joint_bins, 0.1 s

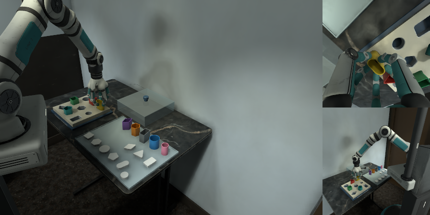R joints -53 48 92 -1 41 -57, 409 463 823, 1 -2 -100, -36 93 -2, 44, tips 0 -32 146, 19 -6 146, 17 23 145, -17 23 145, -19 -6 146. Torso joints 681. Base. Camera 255 -662 1455, 37 77 -51, 91 -41 4

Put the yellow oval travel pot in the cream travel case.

128 129 128 128 127 128 46 128 128 128 128 128 128 128 128 128 128 128 128 128 128 128 128 128 128 128
